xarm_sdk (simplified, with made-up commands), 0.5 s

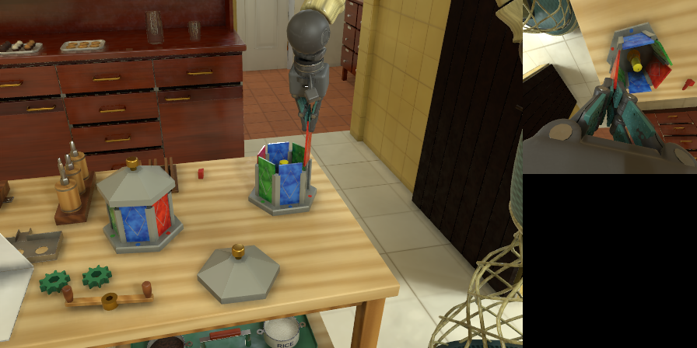R 597 -237 224, -8 -29 -95, 96 -27 0, 3. Camera 682 757 641, 3 -87 -50, -100 -3 0
arm.set_servo_cartesian([597.5, -236.9, 223.8, -179.9, 17.4, 74.3])
arm.set_gripper_position(24)

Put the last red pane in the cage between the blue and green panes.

arm.set_servo_cartesian([596.5, -239.2, 211.2, -180.2, 17.2, 74.3])
arm.set_gripper_position(0)
